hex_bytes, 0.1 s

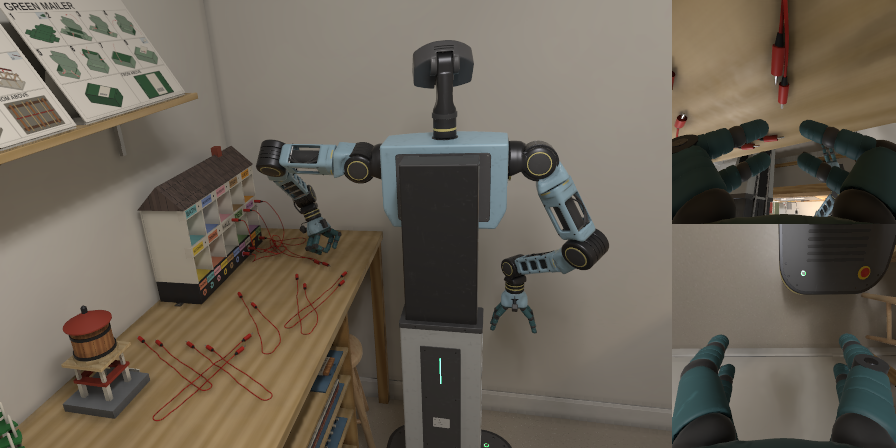R 511 1022 1561, 0 100 0, -96 0 27, 112, tips 19 -66 131, 19 66 131, -19 66 131, -19 -66 131. L -92 789 1738, 31 91 -29, 68 0 74, 26, tips 19 21 109, 19 -21 109, -19 -21 109, -19 21 109. Base. Camera 1681, -3 36 93, 100 8 0

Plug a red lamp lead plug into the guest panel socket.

8008008008008008000008008008008008008008008008008008008008377F78A88227F8847C5B800800800800800800800800800800800800800800800
